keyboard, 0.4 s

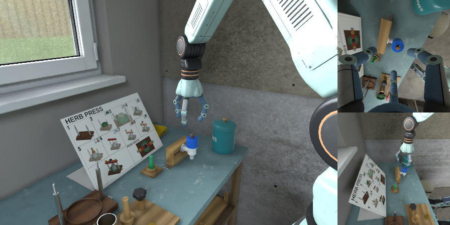R 66 307 752, -1 100 2, 64 2 -77, 74, tips 0 -50 147, 37 21 147, -37 21 147. Base. Camera 495, -1 35 94, 100 2 0

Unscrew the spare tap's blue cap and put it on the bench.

> d6 f8 k1 e6 x27 thumb 0 9 -1 index -8 -5 -2 middle 8 -5 -2
